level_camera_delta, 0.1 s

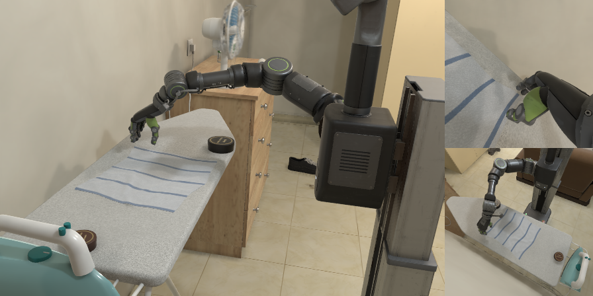R -227 499 1316, 3 100 4, -95 1 31, 49, tips 16 18 113, 25 83 114, 6 83 114, -11 84 111, -28 84 97. Camera 1418, 1 37 93, 100 -4 0

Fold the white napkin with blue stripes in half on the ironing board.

R500498498500500500501t500500500i500499500m500501499r500500500l500500500
